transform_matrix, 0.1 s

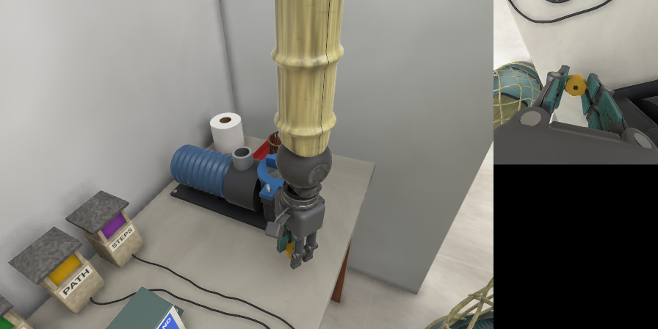R 597 -296 78, 7 -2 -100, 25 -97 3, 34. Base. Camera 737 41 596, -15 -77 -62, -96 27 -11
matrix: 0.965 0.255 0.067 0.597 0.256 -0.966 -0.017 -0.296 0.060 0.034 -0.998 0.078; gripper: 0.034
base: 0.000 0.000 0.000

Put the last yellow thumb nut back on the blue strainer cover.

matrix: 0.916 0.370 0.153 0.598 0.380 -0.924 -0.038 -0.296 0.127 0.093 -0.988 0.120; gripper: 0.030
